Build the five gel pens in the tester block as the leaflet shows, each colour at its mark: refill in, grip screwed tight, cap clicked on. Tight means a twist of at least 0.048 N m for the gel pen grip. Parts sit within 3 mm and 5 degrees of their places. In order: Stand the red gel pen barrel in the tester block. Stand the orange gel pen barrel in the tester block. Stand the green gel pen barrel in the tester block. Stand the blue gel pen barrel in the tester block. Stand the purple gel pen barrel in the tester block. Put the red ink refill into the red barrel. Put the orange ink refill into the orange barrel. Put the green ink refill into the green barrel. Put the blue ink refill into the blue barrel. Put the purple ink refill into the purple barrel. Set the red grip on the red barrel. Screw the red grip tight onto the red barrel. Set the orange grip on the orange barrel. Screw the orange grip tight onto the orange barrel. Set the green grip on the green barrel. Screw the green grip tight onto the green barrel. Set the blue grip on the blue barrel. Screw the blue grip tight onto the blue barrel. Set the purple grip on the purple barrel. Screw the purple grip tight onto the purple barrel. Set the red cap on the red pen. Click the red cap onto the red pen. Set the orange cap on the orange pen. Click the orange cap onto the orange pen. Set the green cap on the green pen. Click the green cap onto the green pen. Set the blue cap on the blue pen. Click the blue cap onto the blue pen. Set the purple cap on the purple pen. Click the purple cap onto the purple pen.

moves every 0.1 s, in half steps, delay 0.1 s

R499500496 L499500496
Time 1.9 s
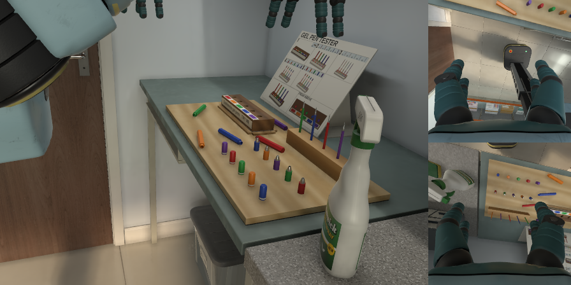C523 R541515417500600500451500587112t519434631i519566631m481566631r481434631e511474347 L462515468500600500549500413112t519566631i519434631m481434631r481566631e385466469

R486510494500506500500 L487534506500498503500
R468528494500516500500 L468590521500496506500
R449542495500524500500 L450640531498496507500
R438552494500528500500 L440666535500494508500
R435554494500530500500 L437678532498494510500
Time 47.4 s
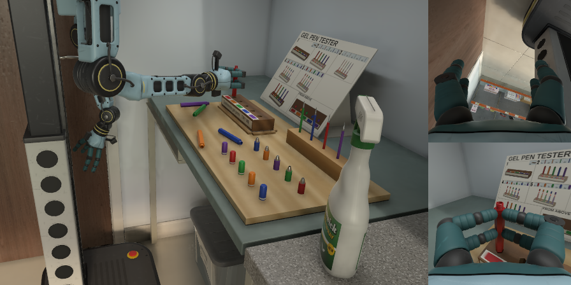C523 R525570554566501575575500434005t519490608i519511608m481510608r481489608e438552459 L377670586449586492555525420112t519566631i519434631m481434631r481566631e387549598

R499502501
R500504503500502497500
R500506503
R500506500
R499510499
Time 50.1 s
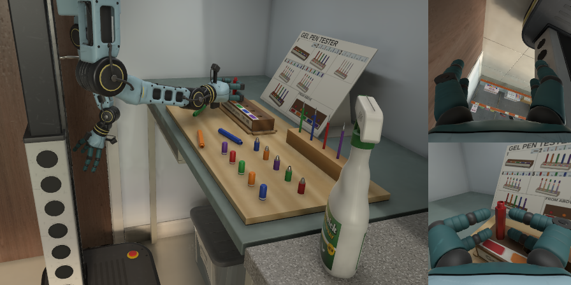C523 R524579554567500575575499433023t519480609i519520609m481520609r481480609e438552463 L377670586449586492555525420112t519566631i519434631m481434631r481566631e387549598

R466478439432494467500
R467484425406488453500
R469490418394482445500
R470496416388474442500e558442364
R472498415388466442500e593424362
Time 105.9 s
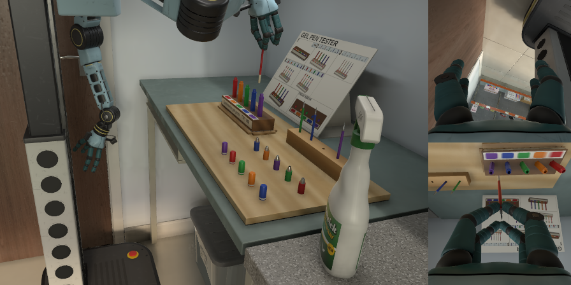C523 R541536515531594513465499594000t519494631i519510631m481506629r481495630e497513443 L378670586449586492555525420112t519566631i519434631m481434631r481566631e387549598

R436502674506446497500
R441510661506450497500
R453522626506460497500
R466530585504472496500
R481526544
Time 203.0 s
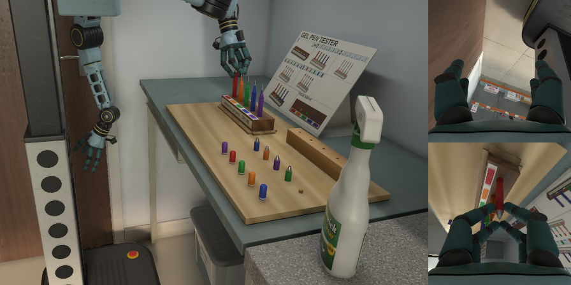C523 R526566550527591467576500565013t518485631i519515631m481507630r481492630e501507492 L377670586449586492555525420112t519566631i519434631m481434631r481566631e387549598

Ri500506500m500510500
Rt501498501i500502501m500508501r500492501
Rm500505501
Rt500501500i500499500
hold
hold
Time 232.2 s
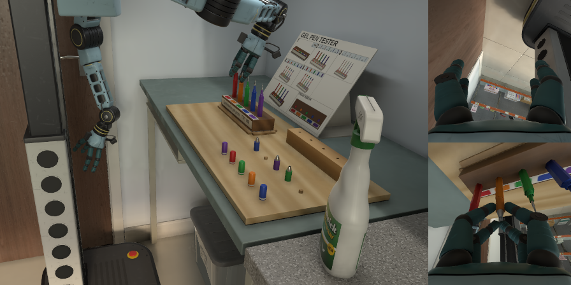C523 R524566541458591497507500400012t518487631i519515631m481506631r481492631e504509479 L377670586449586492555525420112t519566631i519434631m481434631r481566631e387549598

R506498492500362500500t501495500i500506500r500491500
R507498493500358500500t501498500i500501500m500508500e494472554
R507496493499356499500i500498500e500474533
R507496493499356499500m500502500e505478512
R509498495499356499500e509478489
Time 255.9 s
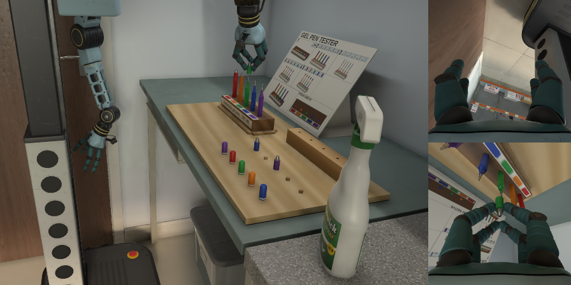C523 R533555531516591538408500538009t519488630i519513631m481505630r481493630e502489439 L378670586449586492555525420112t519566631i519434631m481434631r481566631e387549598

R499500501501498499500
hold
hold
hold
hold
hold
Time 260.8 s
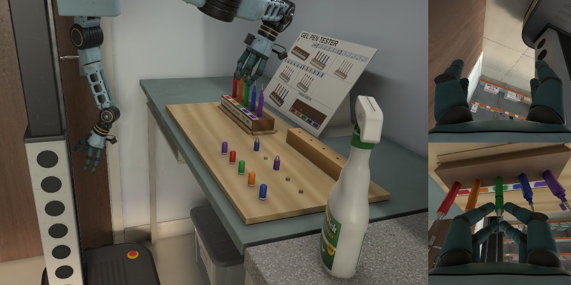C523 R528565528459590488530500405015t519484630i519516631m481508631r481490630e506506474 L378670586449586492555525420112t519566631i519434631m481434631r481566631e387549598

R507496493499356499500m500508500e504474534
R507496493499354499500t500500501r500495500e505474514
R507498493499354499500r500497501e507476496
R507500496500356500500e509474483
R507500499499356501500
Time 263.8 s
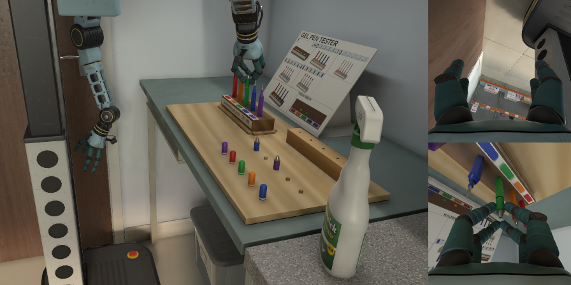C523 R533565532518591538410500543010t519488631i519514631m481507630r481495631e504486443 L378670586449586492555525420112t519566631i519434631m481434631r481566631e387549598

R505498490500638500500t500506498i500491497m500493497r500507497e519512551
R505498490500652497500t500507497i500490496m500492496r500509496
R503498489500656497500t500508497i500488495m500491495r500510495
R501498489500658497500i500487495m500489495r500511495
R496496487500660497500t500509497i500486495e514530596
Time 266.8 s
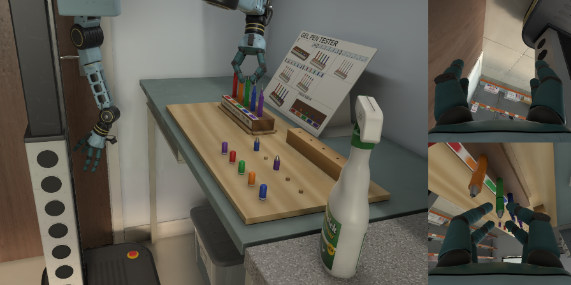C523 R531565526494591459599499484020t518482631i519518631m481518631r481482631e507501479 L377670586449586492555525420112t519566631i519434631m481434631r481566631e387549598

R507498502499356501500
R506500503500356500500
R504500504500356500500e505470434
R501500504500356500500
R500498506500356500500
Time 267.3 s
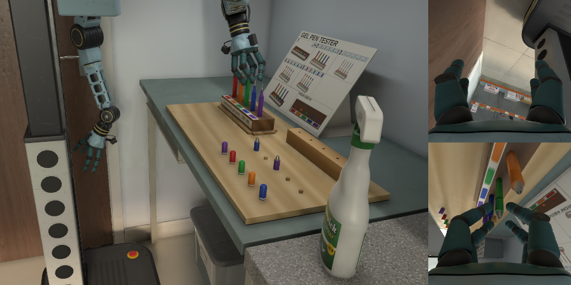C523 R534565527532591473566499576020t518482631i519518631m481518631r481482631e508495469 L378670586449586492555525420112t519566631i519434631m481434631r481566631e387549598

R498498507500356500500e489472410
R497498508500356500500
R497498508500356500500
R497498508500356500500e480472427
R495498510500356500500
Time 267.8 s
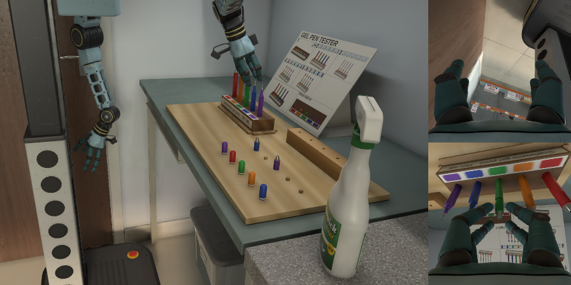C523 R534566530540591512470500595020t518482631i519518631m481518631r481482631e507490451 L378670586449586492555525420112t519566631i519434631m481434631r481566631e387549598

R497496511501370499500
R497496508504394499500
R497496506504428499500t500505500i500495500m500495500r500505500
R499496501503464500500
Rt500505500i500495500m500495500r500505500
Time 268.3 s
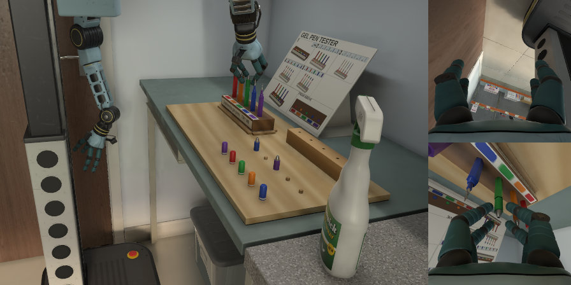C523 R533566532517591538409500541018t518483631i519517631m481517631r481483631e504486443 L378670586449586492555525420112t519566631i519434631m481434631r481566631e387549598

R500498500500498500500t500505500i500494500m500495500r500505500
Rt501500500i500499500m500495500r500505500
Rm500495500r500505500
R497500500m500495500r500505500
Rm500495500r500505500
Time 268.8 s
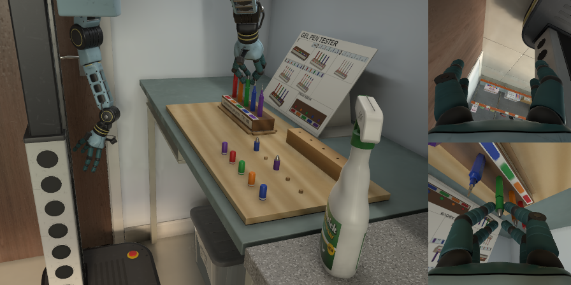C523 R533565533515591540407500536013t519486632i519515632m481510631r481490631e504486443 L377670586449586492555525420112t519566631i519434631m481434631r481566631e387549598

R497500500500506500500t500504499i500495498m500498499r500502499
R500500497500528500500t500507497i500490496m500494496r500506496
R500500494500558500500t500510496i500485494m500489494r500511494
R503500492500596500500i500485494r500511494e507504520
R505498490500626500500e515510540
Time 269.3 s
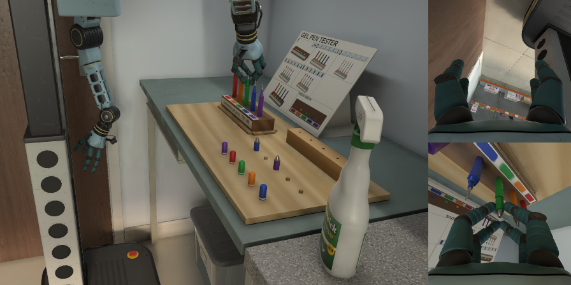C523 R533566532520591537412500548010t519487631i519513631m481506630r481494630e504486443 L378670586449586492555525420112t519566631i519434631m481434631r481566631e387549598

R505498490499646499500e521516562
R505498488500654497500e523522579
R502498487500658497500e521526589
R499498487500660497500e516530596
R494498487499660499500e511532598
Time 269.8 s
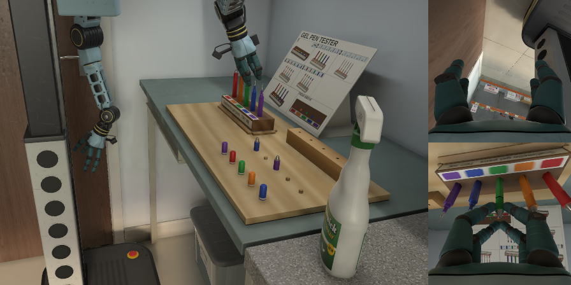C523 R535566529541591505489500599009t519487631i519513631m481506630r481494630e507490455 L378670586449586492555525420112t519566631i519434631m481434631r481566631e387549598

R491498487499660499500e505532595
R486498488499658499500
R483498491499658499500
R483498493497658500500
R482500495497658500500
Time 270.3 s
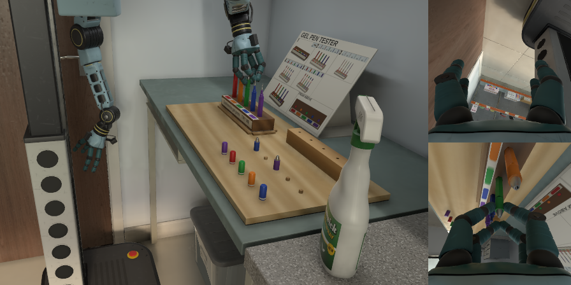C523 R534566526522591465585500553009t519487631i519513631m481506630r481494630e508496472 L378670586449586492555525420112t519566631i519434631m481434631r481566631e387549598

R483500499497658500500e490524539
R483500502499656499500
R486498505499656499500
R487500506500656500500
R488500508500658500500
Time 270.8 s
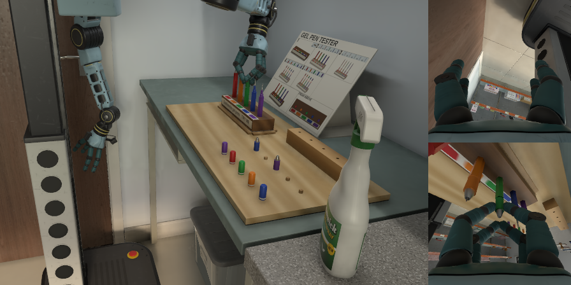C523 R530566526478591464585500447009t519487631i519513631m481506630r481494630e506502479 L378670586449586492555525420112t519566631i519434631m481434631r481566631e387549598

R491500508500654500500e497522438
R495498507500630500500e498516435
R497498506500596500500t500506498i500489496m500492497r500508497
R499498501500538500500t500502499i500496499m500497499r500503499
R497498497500480500500t500499500i500501500m500501500r500499500
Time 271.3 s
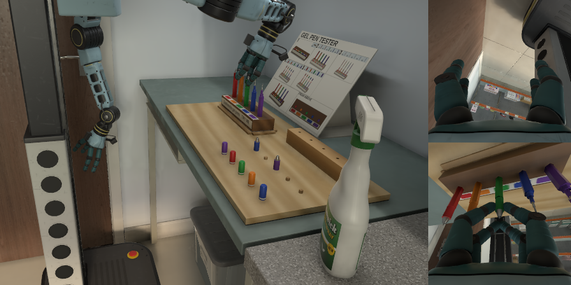C523 R528566529458591498504500400009t519487631i519513631m481506630r481494630e506506469 L378670586449586492555525420112t519566631i519434631m481434631r481566631e387549598

R500498494500426500500t500497500i500503500m500503500r500497500
R502498493500388500500t500495500i500505500m500505500r500495500
R506498492500368500500t500494500i500505499m500509500r500491500
R507498493500358500500t500498500i500503499m500509500r500492500e503472554
R507498493497356500500i500501500r500494501
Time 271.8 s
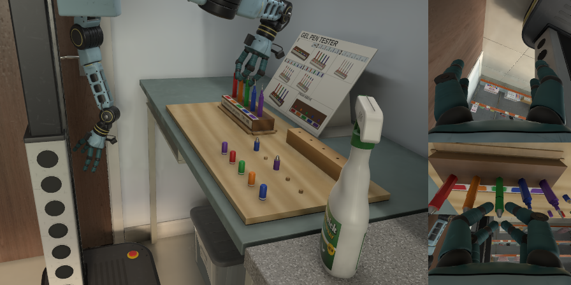C523 R529566528463591481547500412019t519482631i519517631m481511630r481489630e506505476 L378670586449586492555525420112t519566631i519434631m481434631r481566631e387549598

R507498493499354499500
R507498493499356499500r500498500
R507498496500356500500m500501501
R507498499499356501500r500499500e509474471
R507498499497356500500
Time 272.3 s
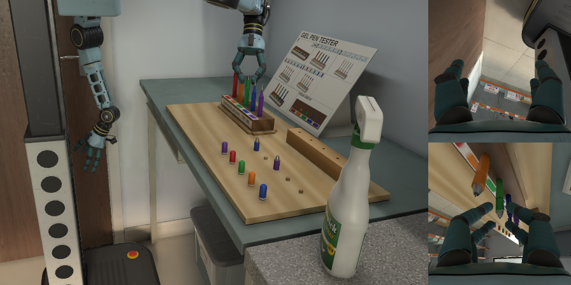C523 R532566526502591458600500504020t519482631i519518631m481518631r481483631e507499477 L377670586449586492555525420112t519566631i519434631m481434631r481566631e387549598

R506498503497356500500
R504498504500356500500e507466439
R503500506499356501500
R501498504500356500500
R500500506500356500500
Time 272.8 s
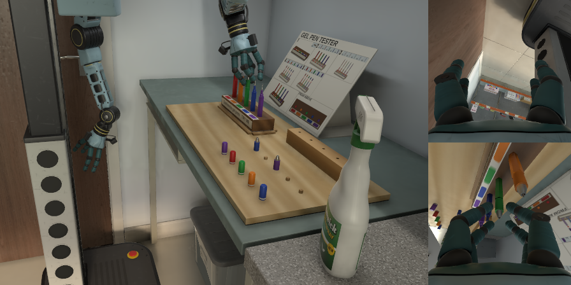C523 R534566528535590476557500582020t519482631i519518631m481518631r481482631e509494468 L378670586449586492555525420112t519566631i519434631m481434631r481566631e387549598

R498498507500356500500e486470407
R497498508500356500500
R497498508500356500500
R495498510500356500500
R497498511500362500500
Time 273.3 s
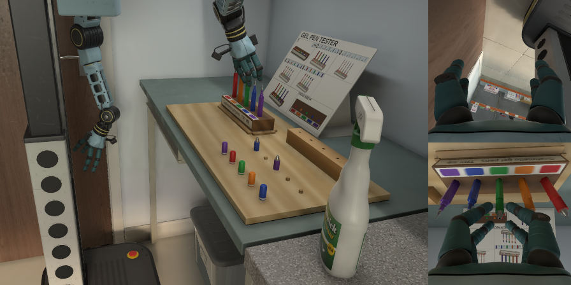C523 R534566530539591516460500592020t519482631i519518631m481518631r481482631e506489450 L378670586449586492555525420112t519566631i519434631m481434631r481566631e387549598

R495496510503382500500e490480471
R498496507504410499500t499505500i500494500m500494500r500505500
R498496504503446500500
R499496501501476499500t500505500m500494500r500505500
R499498501500494500500t500505500i500494500m500494500r500505500
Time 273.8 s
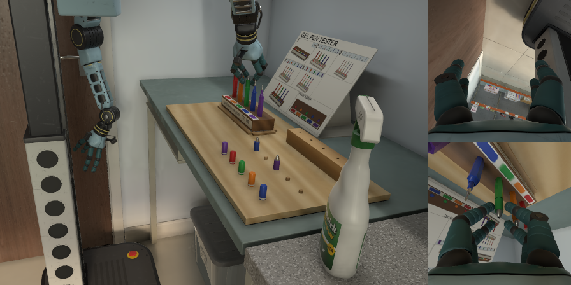C523 R533566532516591539408500538013t518485631i519515631m481515631r481485631e504485444 L378670586449586492555525420112t519566631i519434631m481434631r481566631e387549598

Rt500499500i500499500m500494500r500505500
Rt500499500i500499499m500494500r500505500
Rm500494500r500505500
Rr500505500
Rt500503499i500494498m500496498r500503499
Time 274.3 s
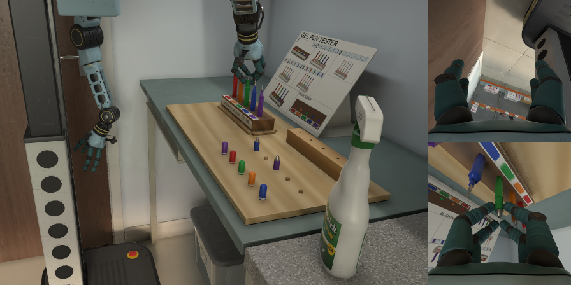C523 R533566533515591540407500536012t519485631i519514632m481507632r481492631e504485444 L378670586449586492555525420112t519566631i519434631m481434631r481566631e387549598

R499498499500516500500t500507497i500489496m500492495r500507496
R500500494500540500500t500510496i500485494m500487492r500512493
R502500493500576500500m500488493
R505500490500612500500
R505498490500638500500e517516549
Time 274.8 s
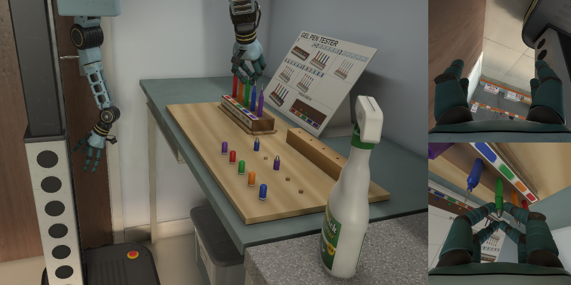C523 R534566532522591536415500553009t519487631i519512631m481505630r481493630e504486444 L378670586449586492555525420112t519566631i519434631m481434631r481566631e387549598

R506498489500652497500e522518569
R503498489500658497500e523522585
R502498487500660497500e519528596
R496498487500660497500e513532598
R492498485499660499500e507536594
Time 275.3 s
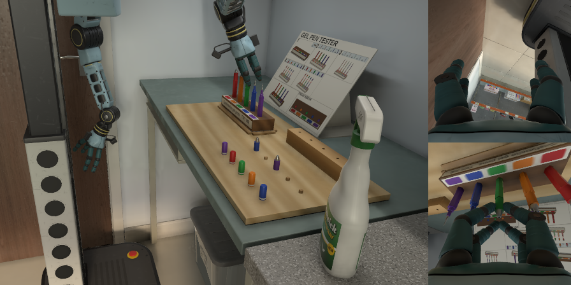C523 R535566529541591500500500600009t518487631i519512631m481505630r481493630e508490457 L378670586449586492555525420112t519566631i519434631m481434631r481566631e387549598

R488498487499658499500e501534588
R485498489499658499500e496534579
R485498492499658499500e494532570
R483498493497658500500e490532558
R483498496497658500500e489530545
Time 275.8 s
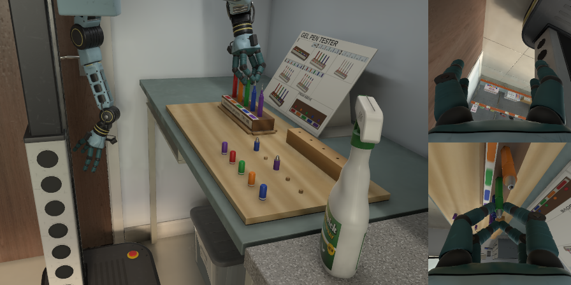C523 R533566526518591463590500543009t518487631i519512631m481505630r481493630e508497474 L378670586449586492555525420112t519566631i519434631m481434631r481566631e387549598

R482500500500656500500e491530529
R483500502500656500500e494526511
R486500505500656500500e495522488
R487500506500658500500e499522469
R491500508500658500500
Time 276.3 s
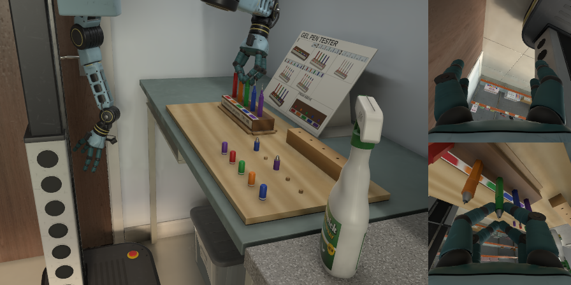C523 R529566526474591467579500438009t518487631i519512631m481505630r481493630e506502479 L378670586449586492555525420112t519566631i519434631m481434631r481566631e387549598

R494498508499644501500
R495498507499618501500
R498498504499568501500t500504499i500493498m500494498r500506498
R497498500500508500500t500501500i500501500m500500499r500499500
R499500496500450500500t500498500i500502500m500502500r500498500
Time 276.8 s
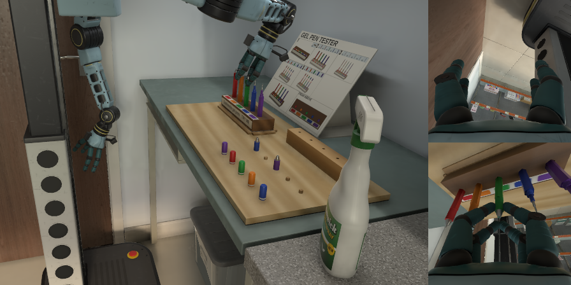C523 R528566529458591500499500400009t518487631i519512631m481505630r481493630e506506468 L378670586449586492555525420112t519566631i519434631m481434631r481566631e387549598

R502500493500404500500t500496500i500504500m500504500r500496500
R503498492500376500500t500494500i500505500m500510500r500492500e505478568
R506498492500362500500t500494500m500510500r500492500e504474561
R507498493500356500500t500499500i500502500e502474544
R507498493499356499500m500505501r500496501e504476529
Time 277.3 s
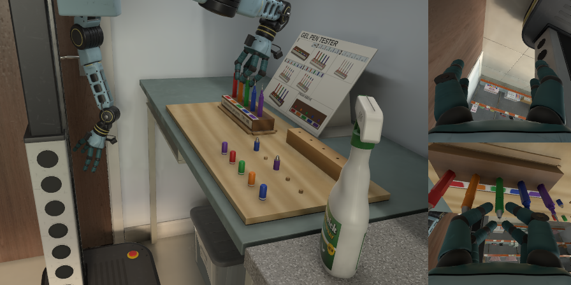C523 R529566527465591477556500417021t518481631i519518631m481513631r481486631e506504477 L378670586449586492555525420112t519566631i519434631m481434631r481566631e387549598

R509496495499356499500
R507498496499356499500
R507498499499356501500r500499500
R507498499499356501500e509472462
R506498500499356501500
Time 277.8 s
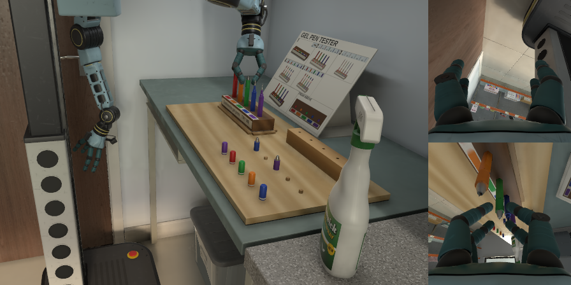C523 R532566526502591458600499504020t518482631i519518631m481518631r481482631e507499478 L377670586449586492555525420112t519566631i519434631m481434631r481566631e387549598

R504498502500356500500
R503500503500356500500e505468431
R503498506500356500500
R501498507499356501500
R498498507499356501500e490470415
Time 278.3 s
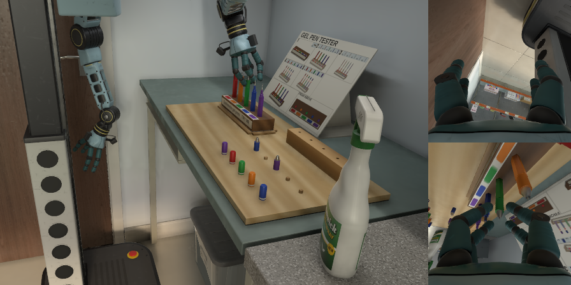C523 R534566528537591480549499587020t518482631i519518631m481518631r481482631e509493466 L378670586449586492555525420112t519566631i519434631m481434631r481566631e387549598

R497498508500356500500
R497498508500356500500
R495498510500356500500
R495498510501356501500e482474441
R495498510503370500500e486478461
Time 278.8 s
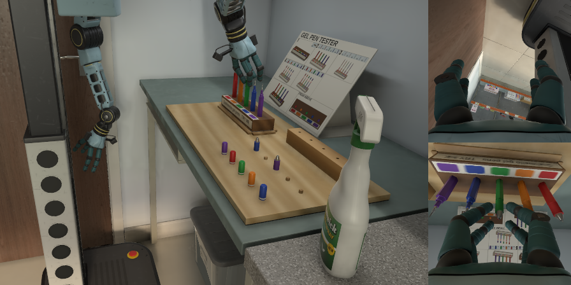C523 R534566531537591520451501587020t518482631i519518631m481518631r481482631e506488449 L378670586449586492555525420112t519566631i519434631m481434631r481566631e387549598

R498496507504394499500e493482477
R500496506504428499500t500505500i500494500m500494500r500505500
R500498503503464500500
R499498501501488499500t500505500i500494500m500494500r500505500
Rm500494500r500505500
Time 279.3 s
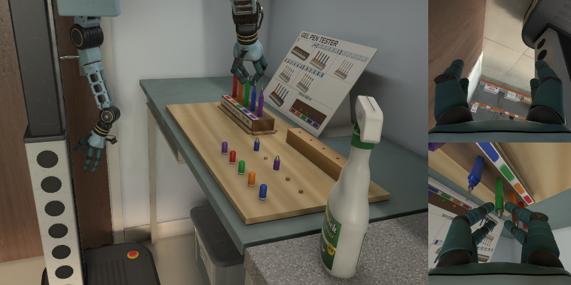C523 R533566532515591539407500537013t518485631i519515631m481515632r481485631e504485444 L378670586449586492555525420112t519566631i519434631m481434631r481566631e387549598

R497498500t500500499i500499500m500494500r500505500
Ri500499499m500494500r500505500
Rm500494500r500505500
Rr500505500
R499498499500504500500t500502500i500494498m500496498r500503498
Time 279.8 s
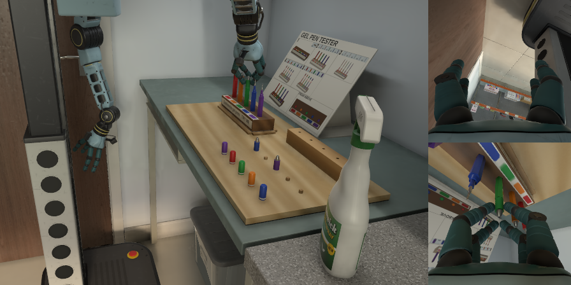C523 R533566532516590540407500536013t518485631i519514632m481507632r481491631e504485444 L378670586449586492555525420112t519566631i519434631m481434631r481566631e387549598

R500498497500526500500t500506498i500488496m500491495r500509495
R502498496499556501500t500510496i500483493m500485491r500514492
R502500493499594501500t500511496i500484493m500485491r500515492
R503500492500622500500m500485492
R506500489500642497500
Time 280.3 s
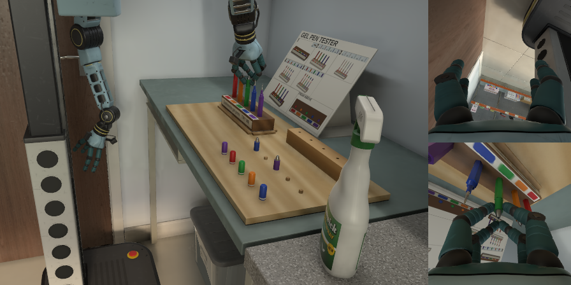C523 R534566532524591534419500558009t518486630i519511631m481504630r481493630e505485445 L378670586449586492555525420112t519566631i519434631m481434631r481566631e387549598

R506498489500652497500e522522575
R503498489500656497500e521524589
R499498487500656497500e517526593
R494498487500654497500e511530593
R491498487499654499500e505532592
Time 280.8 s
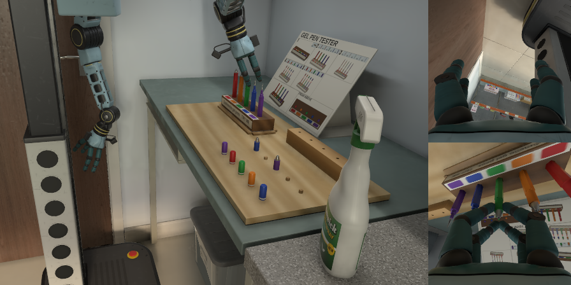C523 R536566529541591497508500600009t518487630i519511631m481504630r481493630e508490459 L378670586449586492555525420112t519566631i519434631m481434631r481566631e387549598

R486498488499654499500e500532584
R485498489499652499500e496532576
R485498492499640499500
R486498494499622499500
R488498495500598500500
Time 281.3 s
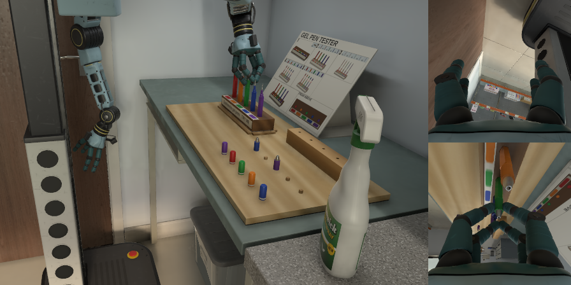C523 R533566526517591462591500541008t518487630i519511631m481504630r481493630e508496474 L378670586449586492555525420112t519566631i519434631m481434631r481566631e387549598

R489498497500574500500t501507497i500489496m500489495r500511495
R492498497500546500500t500503499i500496498m500496498r500504498
Rt500499500i500501500m500501500r500499500
Rt500497500i500503500m500503500r500497500
Rt500494500i500504500m500505500r500495500
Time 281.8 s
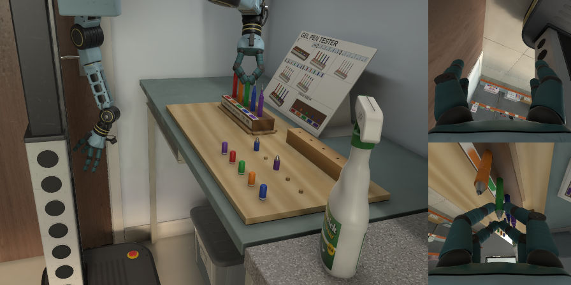C523 R531566526496590458600500492010t518486631i519513631m481505631r481492631e507500479 L378670586449586492555525420112t519566631i519434631m481434631r481566631e387549598

Rt500494500i500505500m500511500r500492500
Rt500499500i500504500r500492500
Ri500502500m500508500
R500500500500496500500
R501500499500478500500
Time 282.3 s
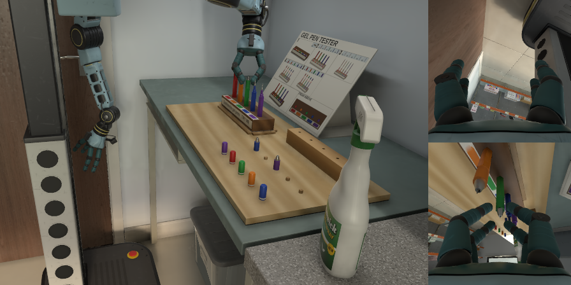C523 R531566525496591458600500491020t518482631i519518631m481516631r481484631e507500478 L378670586449586492555525420112t519566631i519434631m481434631r481566631e387549598

R501498499500452500500
R504498502500420500500e505480482
R506498503501394499500
R508500503500378500500
R507500502500376500500
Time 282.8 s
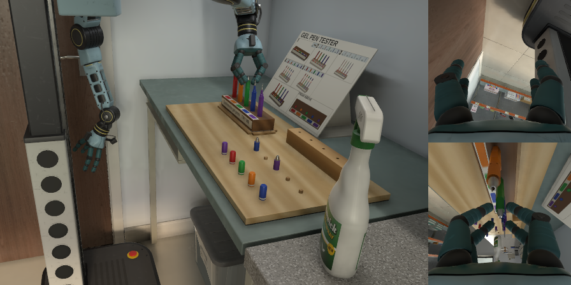C523 R533566526512591459596500528019t518483631i519518631m481518631r481482631e508498476 L377670586449586492555525420112t519566631i519434631m481434631r481566631e387549598

R507498502500392500500e505474455
R503498500500416500500
R501498501500448500500
hold
hold
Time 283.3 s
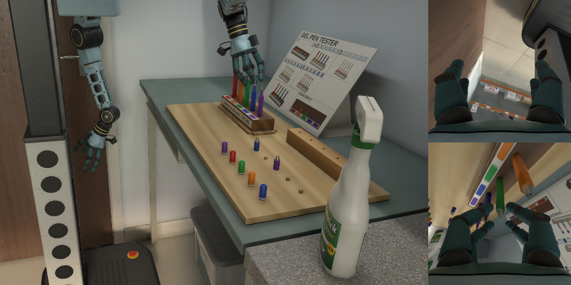C523 R535566527536591477555500583019t518483631i519518631m481518631r481482631e509493467 L378670586449586492555525420112t519566631i519434631m481434631r481566631e387549598

hold
hold
hold
Rt501504501i500495500m500495500r500504501
R499498501
Rt500504500i500495500m500495500r500504500
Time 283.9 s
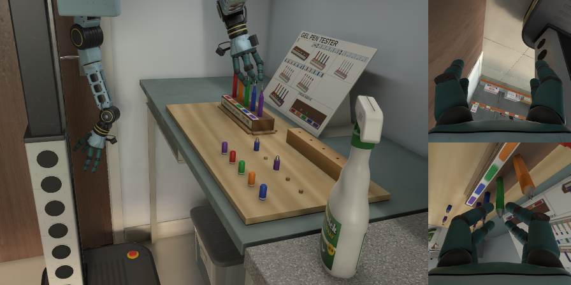C523 R535566527536591478552500586016t518484631i519516631m481516631r481484631e509493467 L378670586449586492555525420112t519566631i519434631m481434631r481566631e387549598

Rt500506500i500495500m500495500r500505500
R499500499t500501500i500499500m500495500r500506500
Rm500495500
Rm500495500r500505500
Rm500495500r500506500
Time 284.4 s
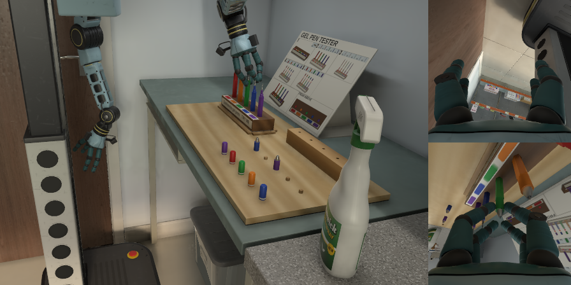C523 R535566527536591478552500585012t519486632i519515632m481509631r481491631e509493467 L378670586449586492555525420112t519566631i519434631m481434631r481566631e387549598

Rt500504498i500495498m500497498r500504498
Rt500510496i500486494m500490494r500511494
Rt500515494i500478490m500482490r500518489
Rt500516493i500476488m500480489r500520488
R497498500500504500500t500515493r500519489
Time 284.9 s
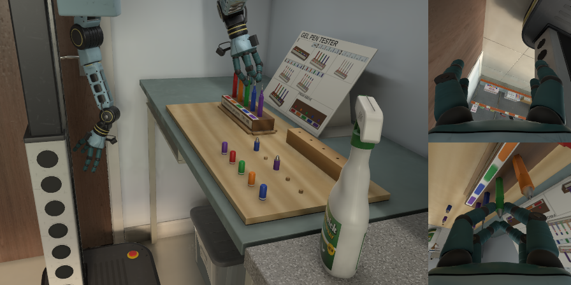C523 R535566527536591478552500585008t519488631i519513631m481506630r481495630e509493467 L378670586449586492555525420112t519566631i519434631m481434631r481566631e387549598

R496498498500520500500
R494498497500544500500
R493498495500574500500
R492498494500594500500
R490498495500596500500e496516544
